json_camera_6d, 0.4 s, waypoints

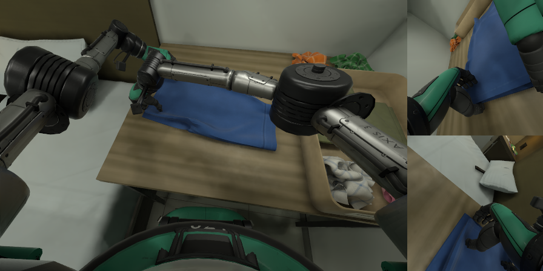R -193 -103 585, 17 34 93, -95 -20 24, 53, tips 15 13 125, 20 80 125, 4 81 125, -13 82 122, -28 84 109. L -146 -243 665, 13 32 94, -99 0 14, 53, tips 14 -13 124, 21 -81 125, 4 -81 125, -13 -82 122, -28 -84 109. Base. Head 2 52. Camera 1255, -1 -50 -87
{"right": {"position": [-0.193, -0.103, 0.585], "rotation": [-0.264, 0.920, -0.288, -0.950, -0.197, 0.243], "gripper": 0.053, "thumb": [0.015, 0.013, 0.125], "index": [0.020, 0.080, 0.125], "middle": [0.004, 0.081, 0.125], "ring": [-0.013, 0.082, 0.122], "little": [-0.028, 0.084, 0.109]}, "left": {"position": [-0.146, -0.243, 0.665], "rotation": [-0.039, 0.949, -0.313, -0.990, 0.005, 0.138], "gripper": 0.053, "thumb": [0.014, -0.013, 0.124], "index": [0.021, -0.081, 0.125], "middle": [0.004, -0.081, 0.125], "ring": [-0.013, -0.082, 0.122], "little": [-0.028, -0.084, 0.109]}, "base": [0.000, 0.000, 0.000], "head": [0.041, 0.904]}

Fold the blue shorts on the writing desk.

{"right": {"position": [-0.191, -0.101, 0.589], "rotation": [-0.272, 0.916, -0.296, -0.953, -0.214, 0.213], "gripper": 0.054, "thumb": [0.015, 0.013, 0.125], "index": [0.022, 0.083, 0.126], "middle": [0.004, 0.081, 0.125], "ring": [-0.013, 0.081, 0.122], "little": [-0.028, 0.083, 0.109]}, "left": {"position": [-0.147, -0.240, 0.666], "rotation": [-0.048, 0.948, -0.315, -0.995, -0.018, 0.099], "gripper": 0.054, "thumb": [0.016, -0.012, 0.124], "index": [0.021, -0.081, 0.125], "middle": [0.004, -0.081, 0.125], "ring": [-0.013, -0.081, 0.122], "little": [-0.028, -0.083, 0.109]}, "base": [0.000, 0.000, 0.000], "head": [0.041, 0.904]}
